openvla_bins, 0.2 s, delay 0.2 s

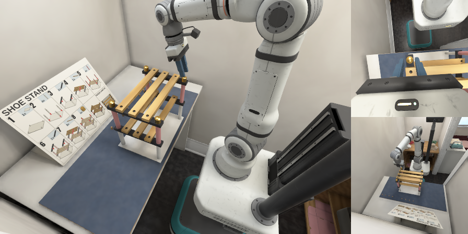R 35 -191 720, 27 73 62, -37 68 -64, 29. Base. Camera 1572, 6 -67 -74

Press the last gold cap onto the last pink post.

137 108 112 127 129 127 181 128 128 128
